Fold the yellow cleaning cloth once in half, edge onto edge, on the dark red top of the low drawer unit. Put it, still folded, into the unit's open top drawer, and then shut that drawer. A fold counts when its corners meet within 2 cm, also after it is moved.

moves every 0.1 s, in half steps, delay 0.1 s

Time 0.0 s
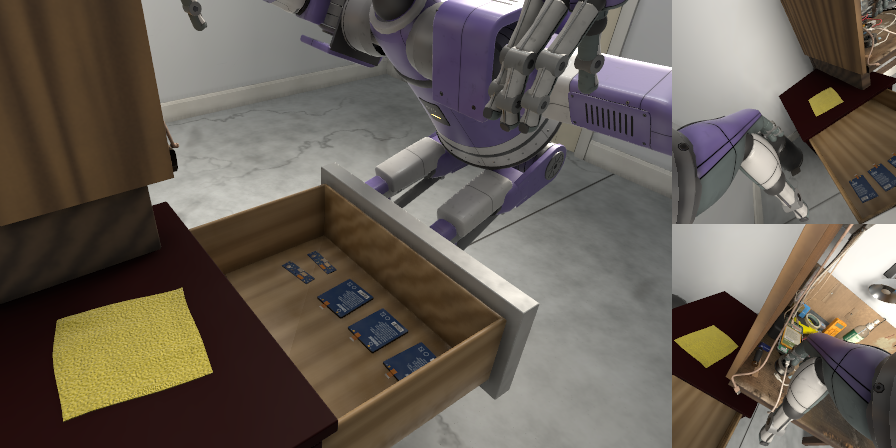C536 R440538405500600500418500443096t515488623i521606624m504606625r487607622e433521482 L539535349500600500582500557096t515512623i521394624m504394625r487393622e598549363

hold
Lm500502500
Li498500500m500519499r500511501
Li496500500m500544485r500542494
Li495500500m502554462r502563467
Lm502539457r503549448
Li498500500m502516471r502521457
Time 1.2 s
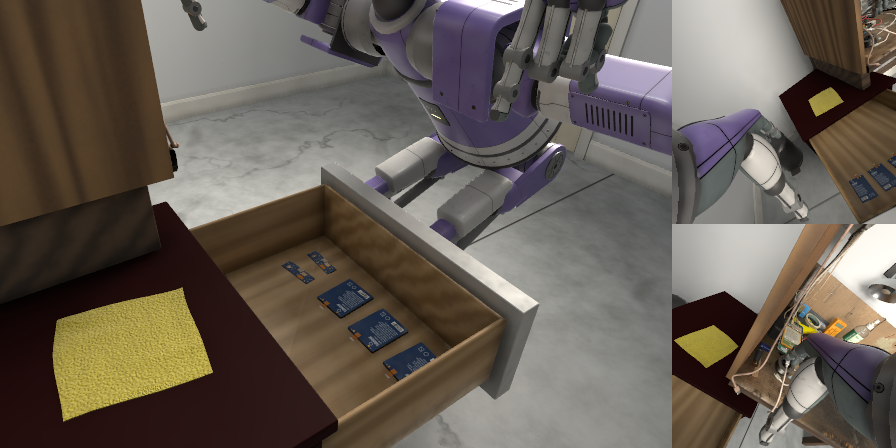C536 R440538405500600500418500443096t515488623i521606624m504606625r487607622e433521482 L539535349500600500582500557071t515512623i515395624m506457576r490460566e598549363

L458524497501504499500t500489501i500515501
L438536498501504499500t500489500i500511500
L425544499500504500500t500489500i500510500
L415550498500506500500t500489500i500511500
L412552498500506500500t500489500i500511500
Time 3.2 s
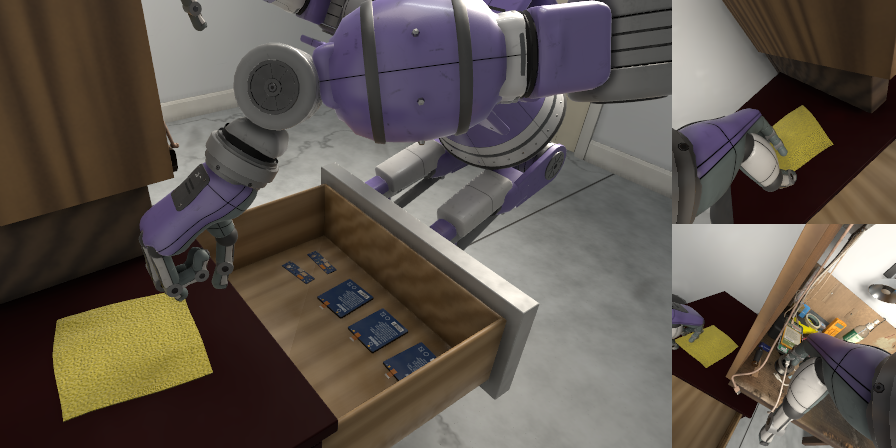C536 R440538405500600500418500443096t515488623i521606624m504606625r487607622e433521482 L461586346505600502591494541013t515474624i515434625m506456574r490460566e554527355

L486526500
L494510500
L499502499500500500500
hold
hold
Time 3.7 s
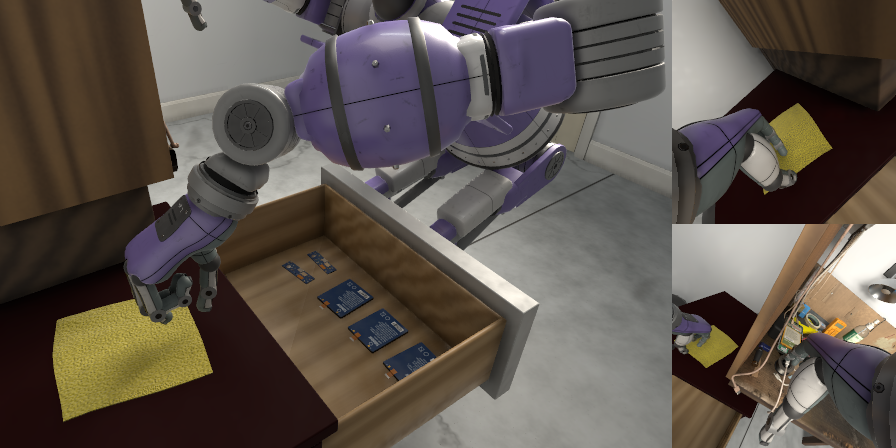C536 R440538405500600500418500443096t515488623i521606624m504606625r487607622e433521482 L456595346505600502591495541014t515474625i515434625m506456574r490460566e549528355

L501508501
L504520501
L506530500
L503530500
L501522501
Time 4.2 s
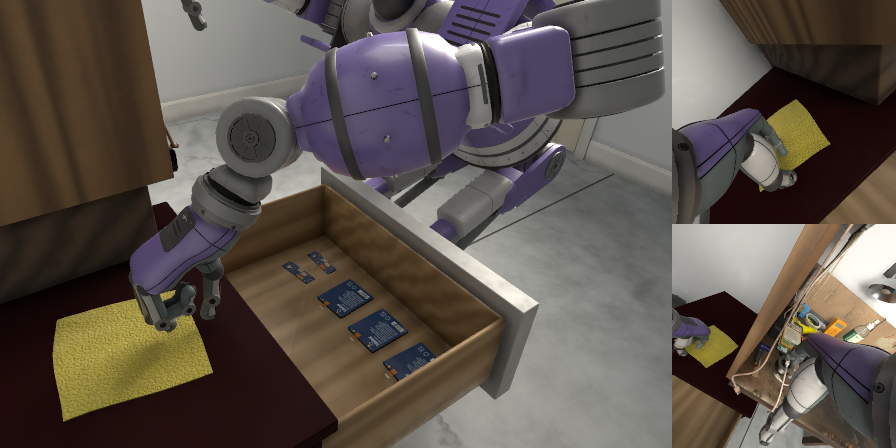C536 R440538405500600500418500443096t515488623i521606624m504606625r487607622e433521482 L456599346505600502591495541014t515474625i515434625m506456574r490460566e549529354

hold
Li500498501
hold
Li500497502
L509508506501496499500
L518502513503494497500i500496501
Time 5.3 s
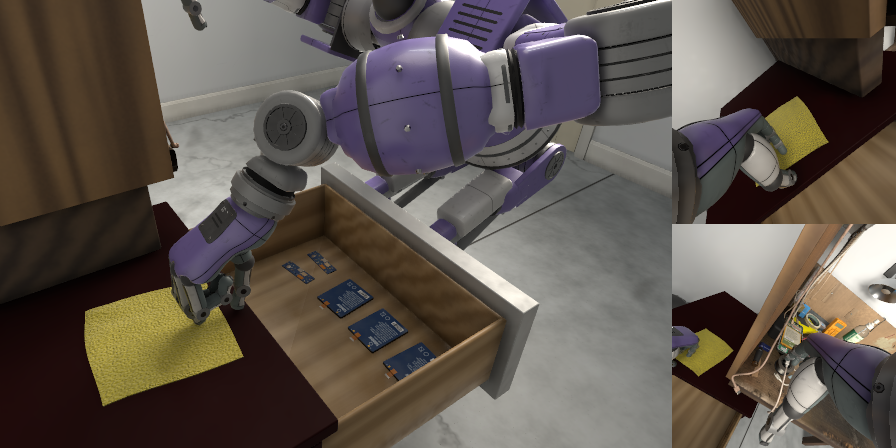C536 R440538405500600500418500443096t515488623i521606624m504606625r487607622e433521482 L464600351503600502587496549015t515474625i515430626m506456574r490460566e557531354

L527510521485494527500
L523510517485496527500i500503499
L520510514485498527500i500503499
L520510514485500527500i500503499
L518508513483500526500
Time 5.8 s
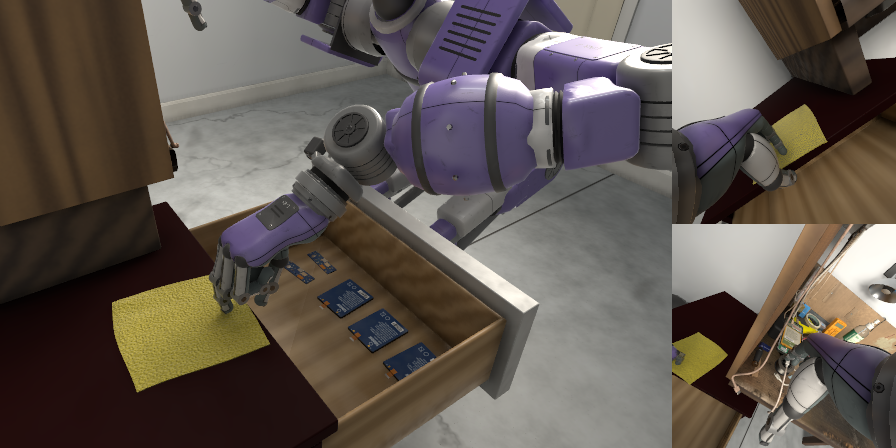C536 R440538405500600500418500443096t515488623i521606624m504606625r487607622e433521482 L470601356480597487582523553015t515474625i515432626m506456574r490460566e570540353

L517508511485500524500
L511506508489500517500
L507504504493500510500
hold
L501500501i500500501
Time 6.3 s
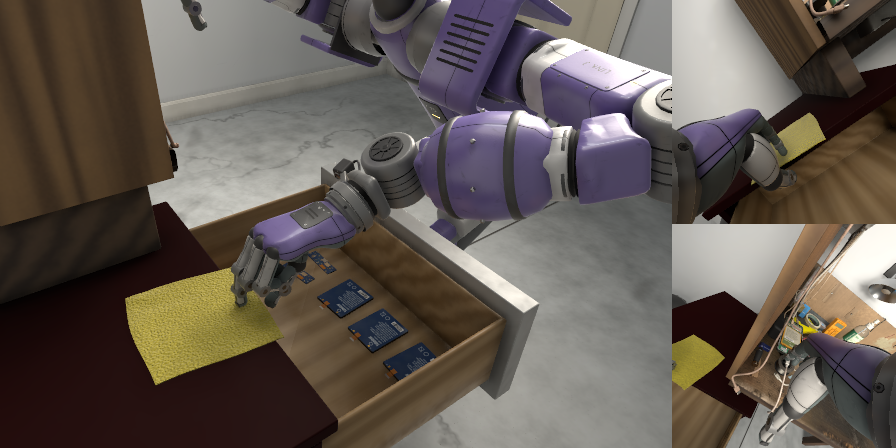C536 R440538405500600500418500443096t515488623i521606624m504606625r487607622e433521482 L474603358461588474574547548014t515474625i515433625m506457574r490460566e577548354

hold
Lt500499500i500501500
L499500499t500494500i500507500
L496498499
L494498497t500495500i500508500
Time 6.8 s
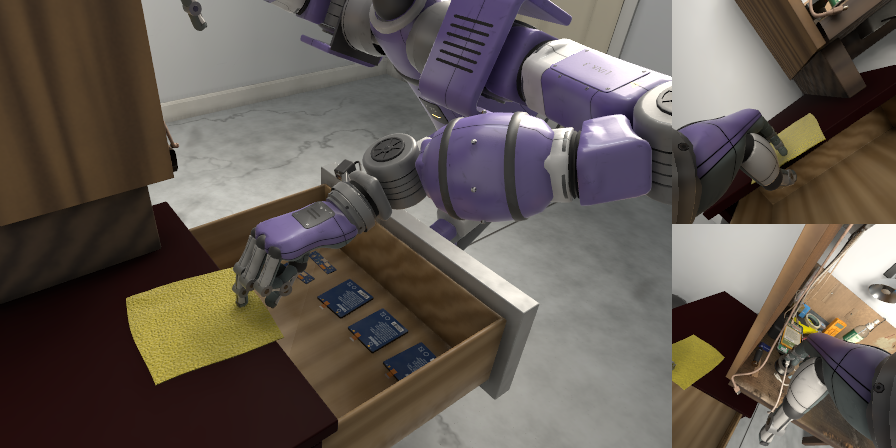C536 R440538405500600500418500443096t515488623i521606624m504606625r487607622e433521482 L474603358461588474574547548013t515473625i515433626m506457574r490460566e577548354

L496500496t500495500i501509499
L496500496t500495500i501509499
L494500497t500495500i501508499
L494500497t500495500i500503499
L496500496t500495500i500501499
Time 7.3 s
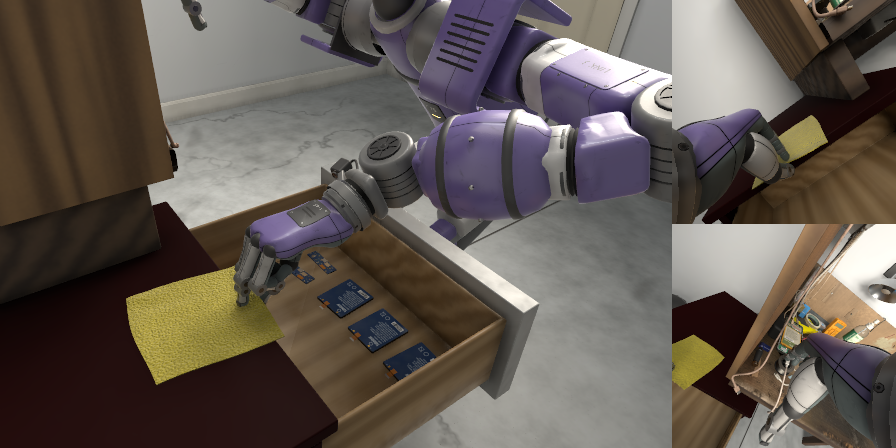C536 R440538405500600500418500443096t515488623i521606624m504606625r487607622e433521482 L472601358461588474574547548000t515464625i516443627m506457574r490460566e576547353

L496500496t500495499
Lt500494500
L497498500t500494500
Lt501492497i501508497r500500499
L496492496501502499500t501492496i501510497m500500498r500500498
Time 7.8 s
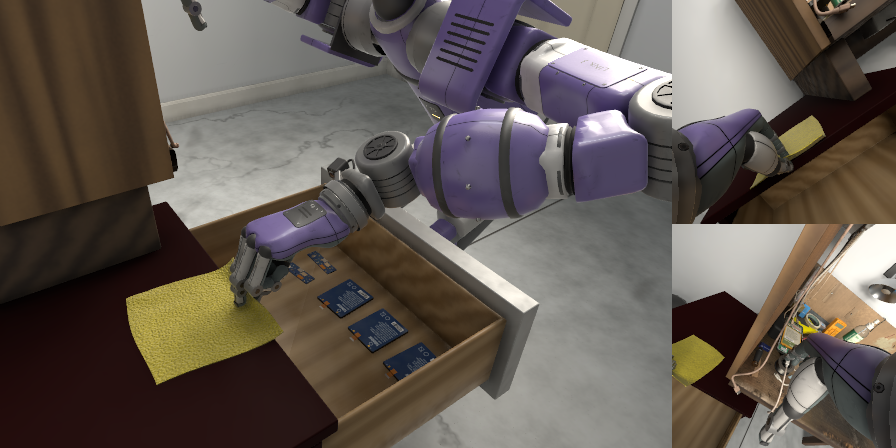C536 R440538405500600500418500443096t515488623i521606624m504606625r487607622e433521482 L471601357461588474574547548000t515459625i516443626m506456574r490460566e575546353

L490478493506504494500
L489470492506504491500t501491497i501508498m500500498r500500498
L490466493504506490500t501489497i501509497m500500498
L493474496504506493500t501488496i502510496r500499498
L496488499t501487495i502511496m500500498
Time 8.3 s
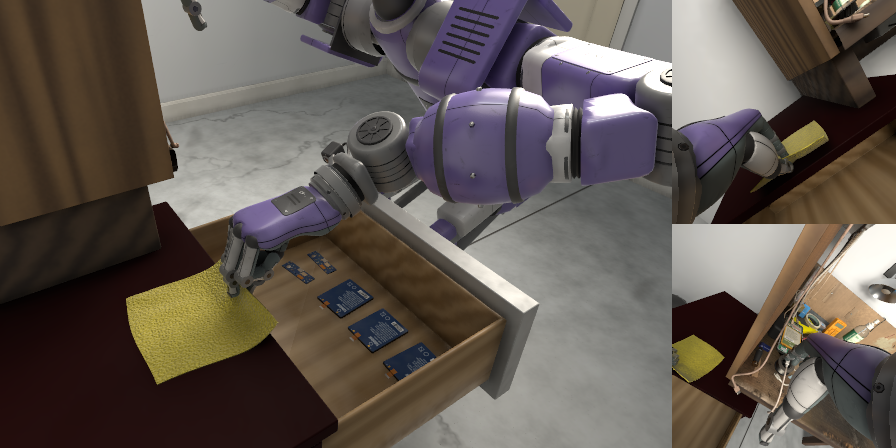C536 R440538405500600500418500443096t515488623i521606624m504606625r487607622e433521482 L470596356465591479578541547000t515459625i516445626m506456572r490460564e575543354

Lt501486495i502512496
Lt501485495i502514495r500500499
Lt502484494i503515494m500500499
Lt502482494i503516494r500500499
Lt502481493i503517493m500500499r500500499
Lt501480492i502518492m500500499r500500499
Lt501479491i502519491m500500499r500500499
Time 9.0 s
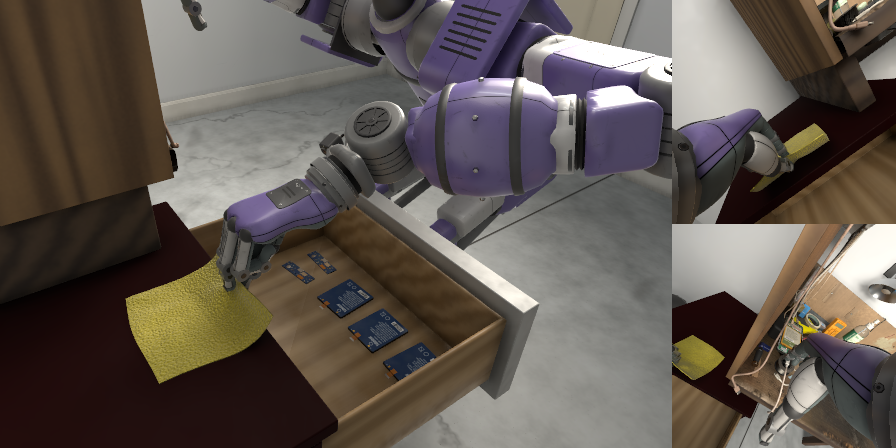C536 R440538405500600500418500443096t515488623i521606624m504606625r487607622e433521482 L469594356466592480580539546000t516459625i517445626m506456569r490459561e575542354

Lt502478491i503520491m500500499
Lt501477490i502522490r500500499
Lm500500499
Lt501475489i501523489
Lt502474488i503525488r500499499
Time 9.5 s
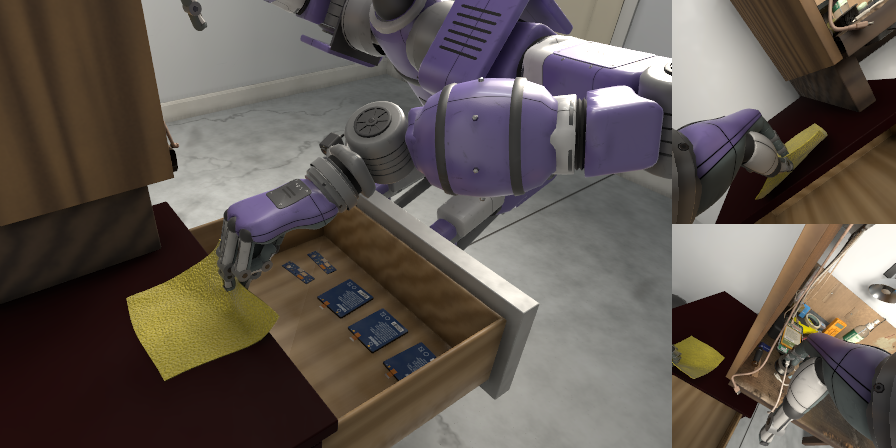C536 R440538405500600500418500443096t515488623i521606624m504606625r487607622e433521482 L469594356466592480580539546000t515458625i518445626m506456568r490459560e575542354

Lt504474488i505526488m500500499
Lt504473487i505527487
Lt504471486i505528486r500500499
Lt504470485i505528485m500499499
Lt504469485i505529485
L490496496503500494500t505468484i506530484m500500499
L476490487507500487500t505467483i506531483m500500499r500500499
L460484478510500482500t505466482i506532482
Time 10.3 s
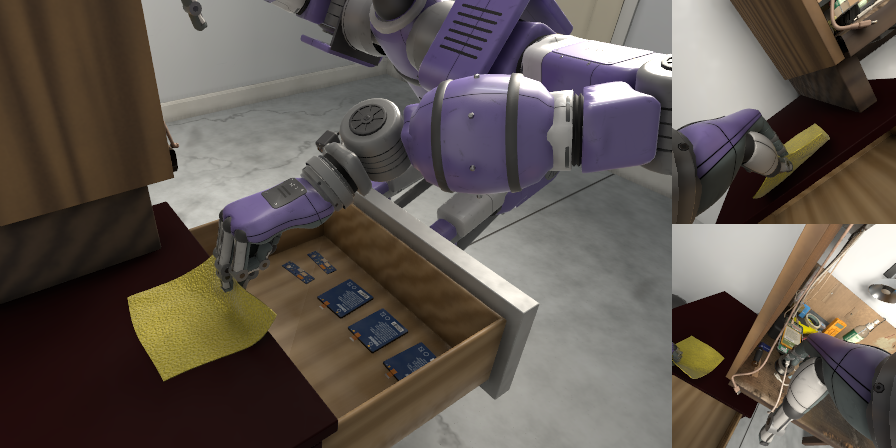C536 R440538405500600500418500443096t515488623i521606624m504606625r487607622e433521482 L468594355467593481580538547000t514458625i517445626m506455566r490458558e574541354

L448480471513500476500i507533481m500500499r500499499
L442486468515500473500t505465481
L442498468515498473500t505464480i507534480m500500499e411458510
L448512471514498477500t506463479i508535479r500500499
L457526478511500483500t506462478i508536478m500500499
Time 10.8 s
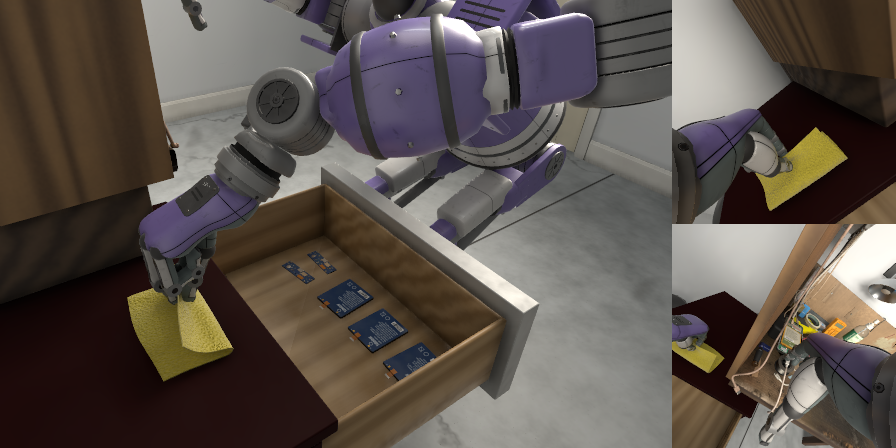C536 R440538405500600500418500443096t515488623i521606624m504606625r487607622e433521482 L456591348489599493586513550000t514458625i516445626m506455564r490457557e555527355

L469530483507500487500
L480532489504500493500
L491524494503500497500
L499510499501500499500m500500499
hold
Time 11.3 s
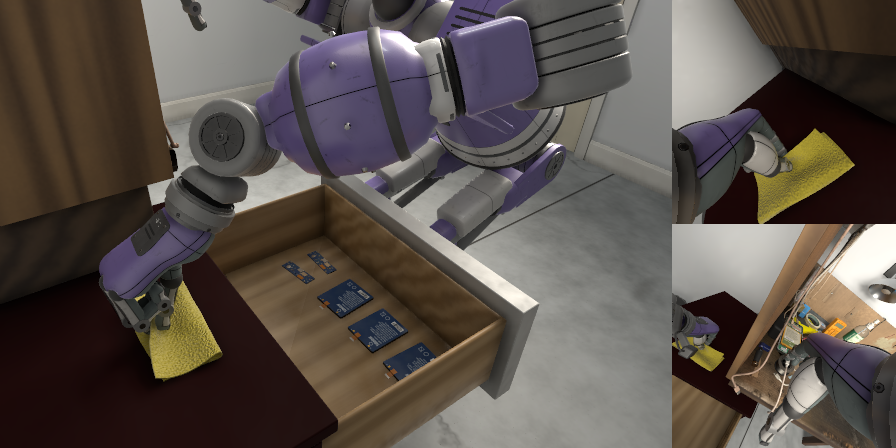C536 R440538405500600500418500443096t515488623i521606624m504606625r487607622e433521482 L448598344500600500586500550000t514458625i516445625m506455564r490457556e542528356

hold
hold
L497500497t505467482i506531482m500500501r500500501
L493498496t503488493i503513493m500500504r500501504
L493494496t501512499i499491499m500501509r500502508
L496490496t500518500i498484500m500501506r500500507
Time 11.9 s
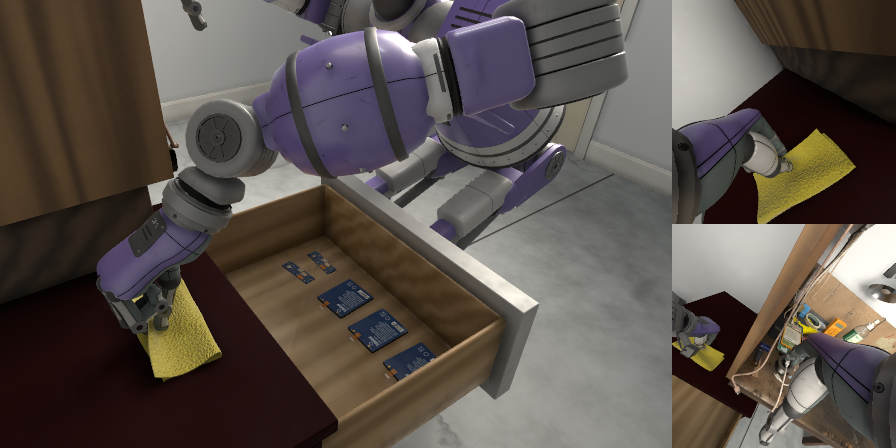C536 R440538405500600500418500443096t515488623i521606624m504606625r487607622e433521482 L448598344500600500586500550000t515459624i517445625m506455564r490458558e541528356

L497486497t500520501i497481501r500501505
L501482501t500511501i499490501m500500502r500501503
L507480507t500503500i500498500
L513482510m500500502
L514492511i500502500m500500502
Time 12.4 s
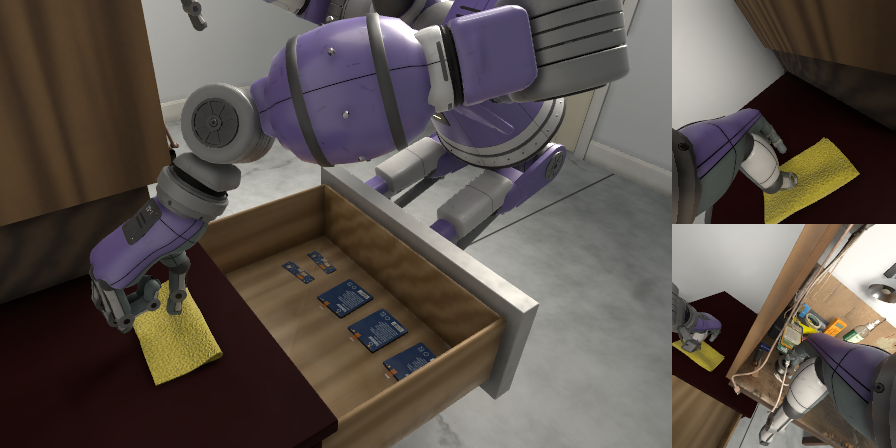C536 R440538405500600500418500443096t515488623i521606624m504606625r487607622e433521482 L448594344500600500586500550020t515478624i515428625m507456572r490460566e542526356

L514500511
L509502508
hold
L500500500
hold
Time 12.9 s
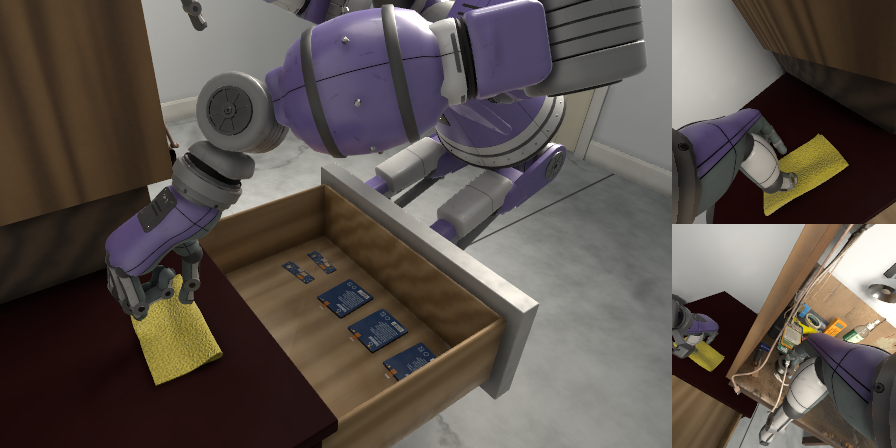C536 R440538405500600500418500443096t515488623i521606624m504606625r487607622e433521482 L450593346500600500586500550019t515477624i515430625m507457574r490460566e545525356

L501502499
L504510499
L506520497499502501500
L504524499
L503524500500502500500
L503520500
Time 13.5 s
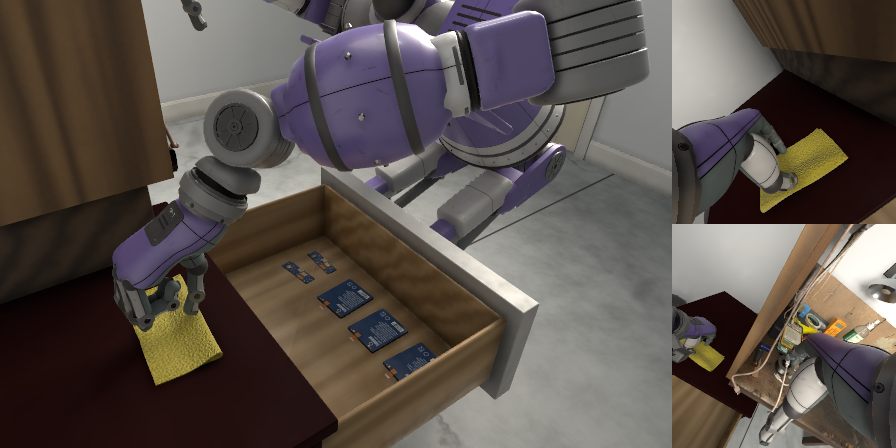C536 R440538405500600500418500443096t515488623i521606624m504606625r487607622e433521482 L451597346499600500587501549019t515477624i515430625m507457574r490460566e545527356

L501516499
L500510500
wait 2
Lt500497500i500503500
Lt500496500i500504500
Lt500496500i500504500
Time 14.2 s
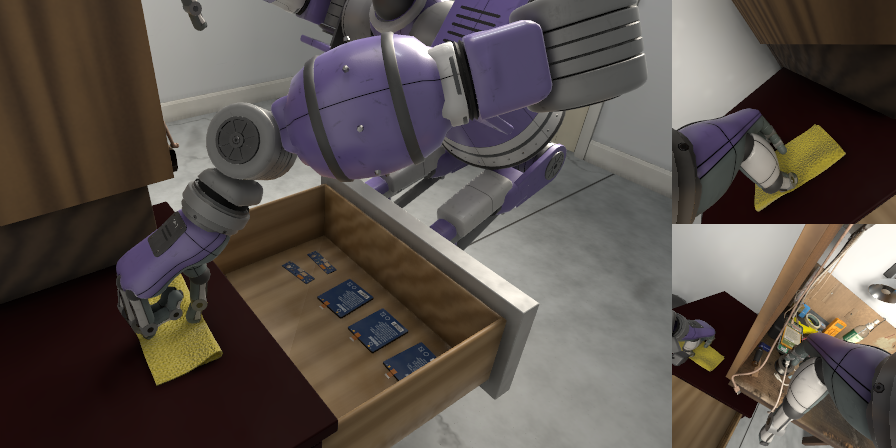C536 R440538405500600500418500443096t515488623i521606624m504606625r487607622e433521482 L451600346499600500587501549018t515477624i515430625m507457574r490460566e545528355

Lt500496500i500505500
Lt500496500i500505500
Lt500496500i500505500
Li500503500
Lt502485496i503516495m500500499r500500498
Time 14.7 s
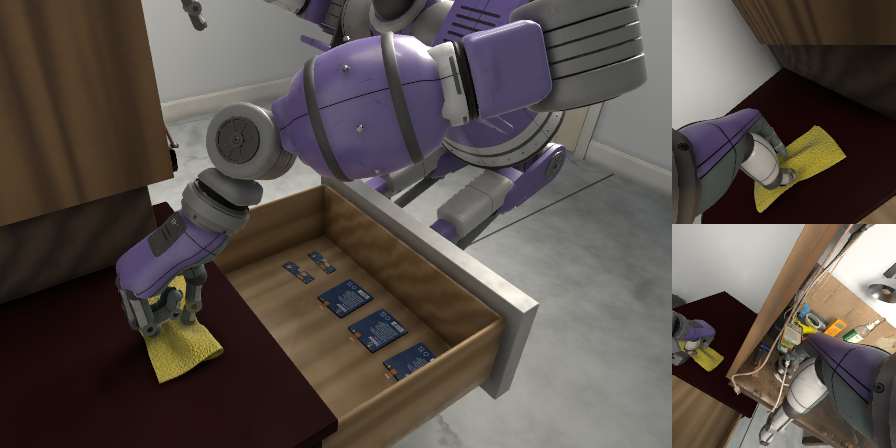C536 R440538405500600500418500443096t515488623i521606624m504606625r487607622e433521482 L451600346499600500587501549009t515471624i515436626m507457574r490460566e545528355

Lt503473490i505527489m500500497r500500497
Lr500500497
Lt501485494i502513494m500500497r500500497
Lt501490496i502509496m500500497r500500497
Lt500493498i501506498m500500497r500500497
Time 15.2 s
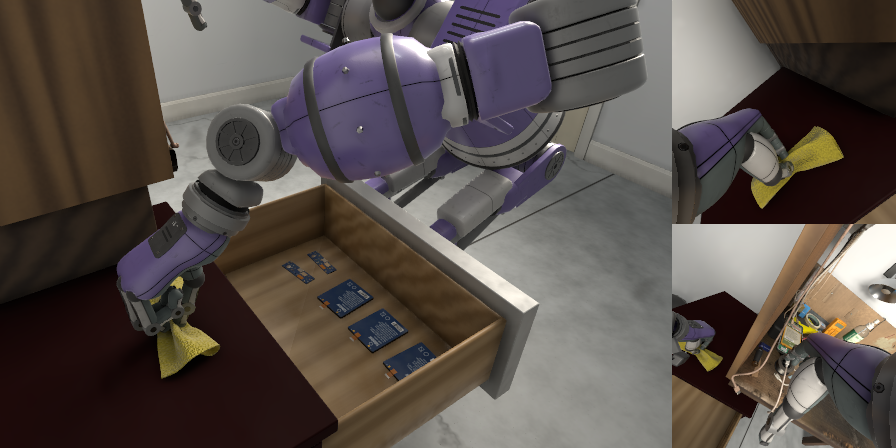C536 R440538405500600500418500443096t515488623i521606624m504606625r487607622e433521482 L452600346499600500587501549000t516461622i517446623m507456571r490460563e545528355

Lt500497500i501503500m500500497r500500497
Lt499500500i500501500m500500497r500499497
Lt500494498i501506498m500500497
L500500500t502482493i503517493m500499499r500498500
L500498500t504470485i506528484m500499499r500499500
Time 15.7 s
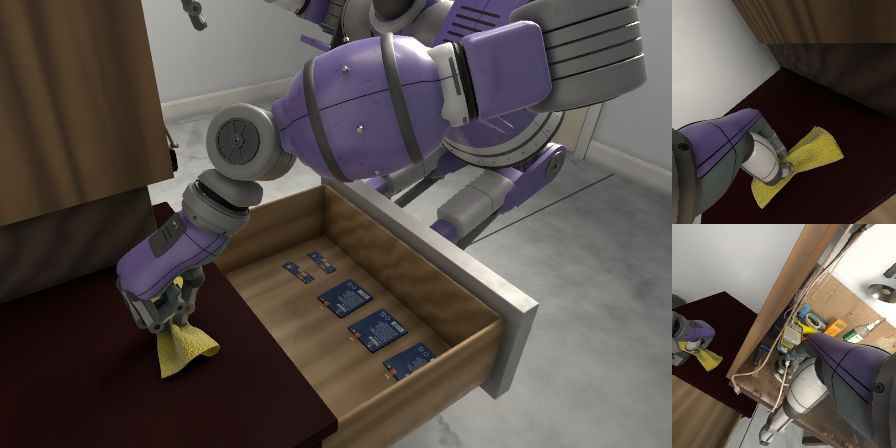C536 R440538405500600500418500443096t515488623i521606624m504606625r487607622e433521482 L452600346499600500587501549000t516462623i517446623m507456566r490459558e545528355

L500492500t504468483i505530482m500499499r500499499
L500484500t503469484m500500498
L500474500t504470485i506528484r500499498
L500468500t504472486i506527485
L500466500t503474488i505526487
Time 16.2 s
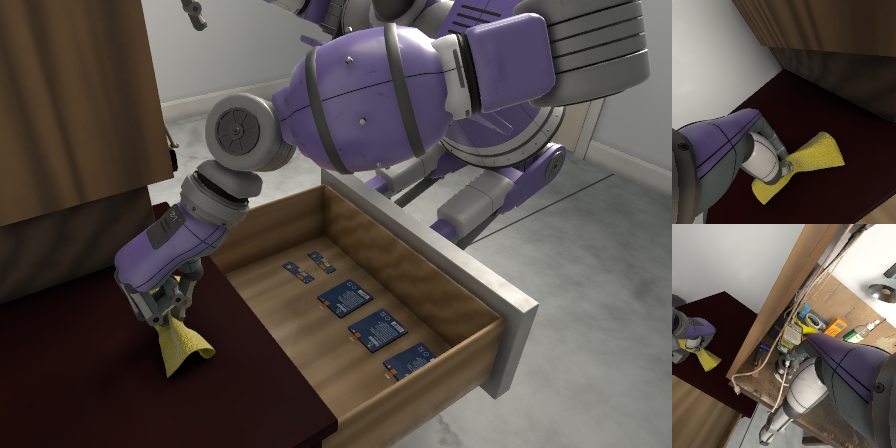C536 R440538405500600500418500443096t515488623i521606624m504606625r487607622e433521482 L452598346499600500587501549000t515461623i517446624m507455564r490457557e545526356

L500466500t503476489i505524488
L504470504t503477490i504522489
L509478506t503479492i504520491m500499499
L506488506t502481493i503518492
Lt502482494i503517493
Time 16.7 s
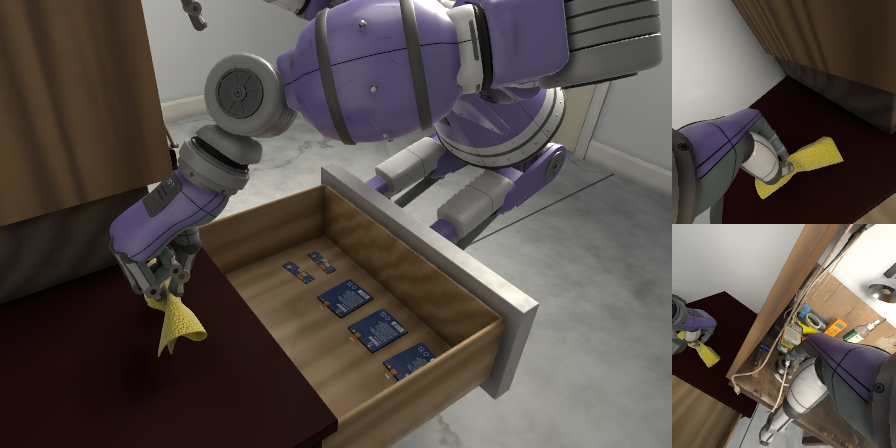C536 R440538405500600500418500443096t515488623i521606624m504606625r487607622e433521482 L452589346499600500587501549000t515461623i517447624m507455563r490457556e548523357

Lt501484494i502515494
Lt501486495i501513495
Lt501487495i502512495
Lt501488496i502511496
Lt501490497i502510497
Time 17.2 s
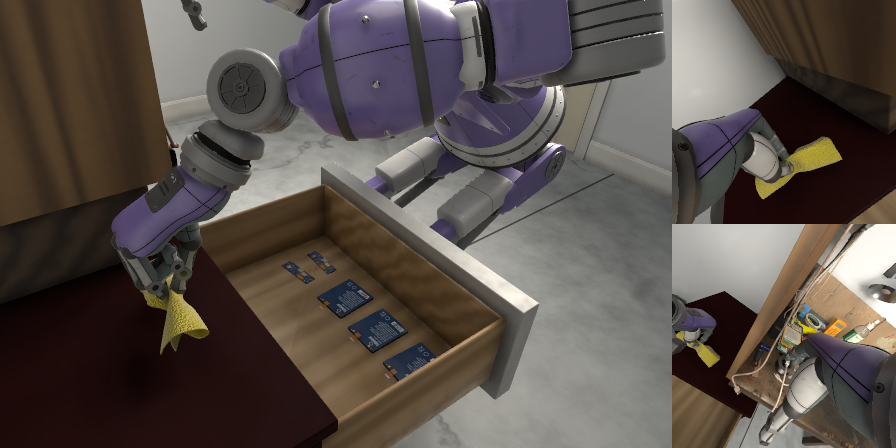C536 R440538405500600500418500443096t515488623i521606624m504606625r487607622e433521482 L453588347499600500587501549000t515462624i516446625m507455562r490457556e548523357

Lt501491497i501508497
Lt501492498i501507498
Lt501493498i501505498m500501501
Lt501495499i501504499m500501502r500501501
Lt500496499i500503499m500501503r500501502
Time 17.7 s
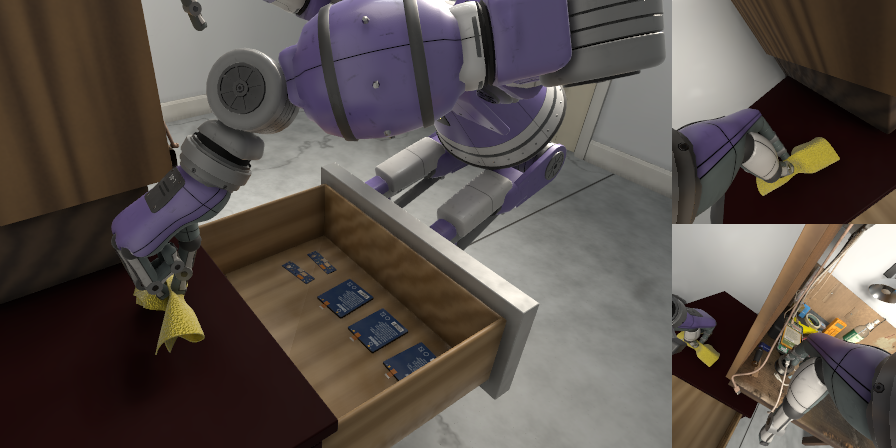C536 R440538405500600500418500443096t515488623i521606624m504606625r487607622e433521482 L453588347499600500587501549000t515462624i517447625m507455563r490457556e548523357

Lt500497499i500502499m500501503r500501503
Lm500501504r500501504
Li500501500m499500504r500501504
Li500502499
Lt500496499i500504499
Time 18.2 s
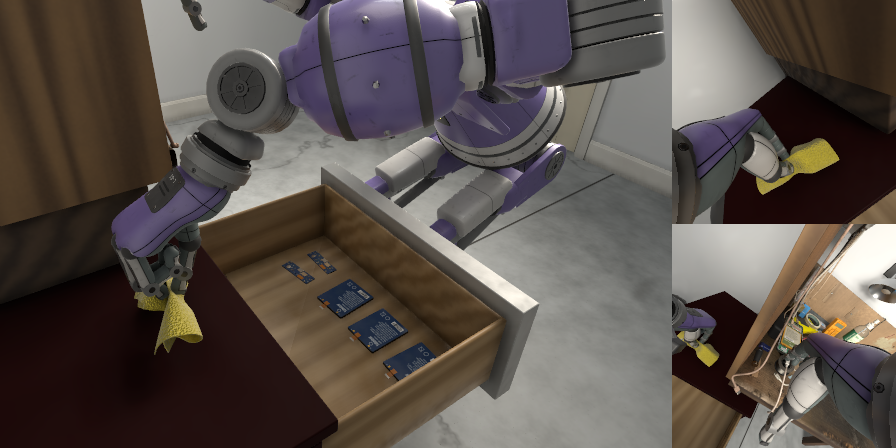C536 R440538405500600500418500443096t515488623i521606624m504606625r487607622e433521482 L453588347499600500587501549000t515462624i516446625m507456568r490459561e548523357

Lt500497499i500503499
hold
hold
hold
Lm500500501
